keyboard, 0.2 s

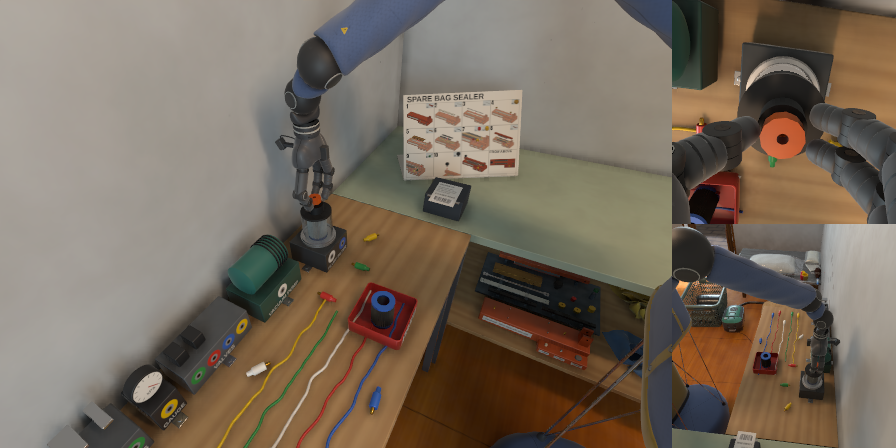R -79 523 733, 1 100 0, 44 0 90, 37, tips 0 -30 177, 15 29 178, -15 29 178. Camera 725, -3 64 76, 100 5 0

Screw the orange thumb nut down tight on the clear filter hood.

> d1 q21 x12 thumb 0 7 0 index 0 -6 0 middle 0 -6 0
